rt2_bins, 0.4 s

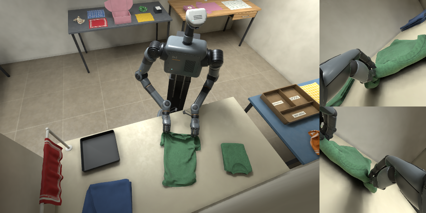R 456 -25 66, 50 10 -86, 85 16 51, 0, tips 16 46 121, 24 58 125, 6 56 124, -13 51 121. L 445 181 68, 51 8 -86, -84 -15 -52, 0, tips 18 -49 119, 25 -60 125, 6 -58 124, -13 -53 121. Base. Camera 1076 -12 1252, -58 -9 -81, -20 98 4

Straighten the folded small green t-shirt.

0 95 122 107 126 135 128 255 128 128 128 128 128 128 128 128 128 128 128 128 96 123 107 126 136 127 255 128 128 128 128 128 128 128 128 128 128 128 128 128 128 128
